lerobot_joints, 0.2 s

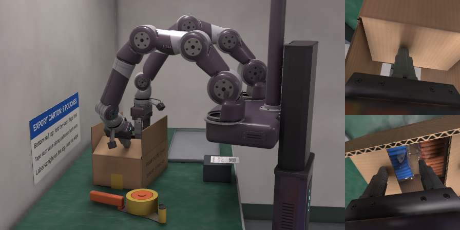R joints -25 40 19 88 -2 32 23, 460 -8 169, 2 -1 -100, -6 100 -1, 66. L joints 12 38 34 85 -120 -50 30, 460 120 170, 4 -67 -74, 100 6 0, 0. Torso joints 764. Base. Camera -319 1508 658, 38 -89 -23, -92 -39 0
{"right_j1.pos": -24.9, "right_j2.pos": 40.1, "right_j3.pos": 19.0, "right_j4.pos": 87.8, "right_j5.pos": -1.7, "right_j6.pos": 32.0, "right_j7.pos": 23.1, "right_grip.pos": 71, "left_j1.pos": 11.7, "left_j2.pos": 37.5, "left_j3.pos": 33.8, "left_j4.pos": 85.4, "left_j5.pos": -119.9, "left_j6.pos": -49.7, "left_j7.pos": 30.5, "left_grip.pos": 0, "t1.pos": 764.4, "forward.pos": 0.0, "left.pos": 0.0, "turn_left.pos": 0.0}

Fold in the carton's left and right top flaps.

{"right_j1.pos": -26.1, "right_j2.pos": 43.9, "right_j3.pos": 19.8, "right_j4.pos": 85.4, "right_j5.pos": -1.0, "right_j6.pos": 29.4, "right_j7.pos": 23.8, "right_grip.pos": 70, "left_j1.pos": 10.9, "left_j2.pos": 41.1, "left_j3.pos": 34.8, "left_j4.pos": 83.1, "left_j5.pos": -118.0, "left_j6.pos": -48.4, "left_j7.pos": 28.4, "left_grip.pos": 0, "t1.pos": 763.9, "forward.pos": 0.0, "left.pos": 0.1, "turn_left.pos": 0.0}
